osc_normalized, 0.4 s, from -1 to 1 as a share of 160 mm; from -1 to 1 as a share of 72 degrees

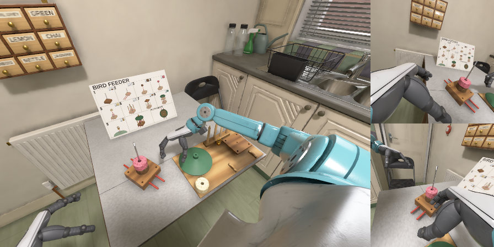R 428 -288 873, -25 44 -87, 86 50 0, 68, tips 15 6 124, 21 88 126, 4 88 125. L 453 32 895, 0 -82 -57, -100 0 0, 96, tips 15 12 123, 21 -106 124, 4 -106 125. Base. Head -45 41. Camera 130 -60 1368, 54 -54 -65, -70 -71 0

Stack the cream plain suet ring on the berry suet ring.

[-0.494, -0.149, -0.175, -0.006, 0.000, -0.002, -0.42, 0.000, 0.000, 0.000, 0.000, 0.000, 0.000, 0.000, 0.000, 0.000, 0.000, 0.000, 0.000, 0.000, 0.000, 0.000, -1.00, 0.000, 0.000, 0.000, 0.000, 0.000, 0.000, 0.000, 0.000, 0.000, 0.000, 0.000, 0.000, 0.000, 0.000]
